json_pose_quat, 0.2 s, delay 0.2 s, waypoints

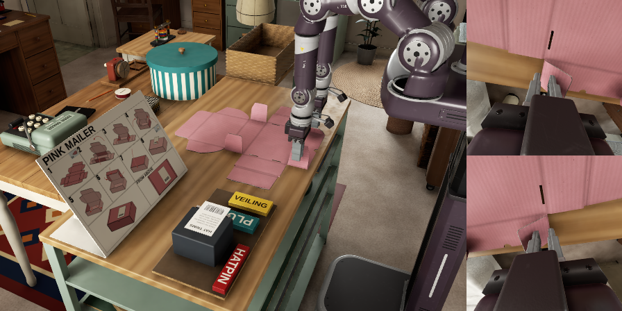R 366 -114 906, 0 0 -100, 3 -100 0, 18. L 362 110 906, 0 1 -100, 3 -100 -1, 18. Base. Camera 57 1255 1689, 35 -75 -56, -91 -42 0
{"right": {"position": [0.366, -0.114, 0.906], "rotation": [0.000, -1.000, -0.015, -0.002], "gripper": 0.018}, "left": {"position": [0.362, 0.110, 0.906], "rotation": [0.003, -1.000, -0.014, -0.002], "gripper": 0.018}, "base": [0.000, 0.000, 0.000]}

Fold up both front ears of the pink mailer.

{"right": {"position": [0.369, -0.096, 0.880], "rotation": [0.001, -1.000, -0.014, -0.003]}, "left": {"position": [0.365, 0.092, 0.879], "rotation": [0.002, -1.000, -0.011, -0.005]}, "base": [0.001, 0.000, 0.001]}
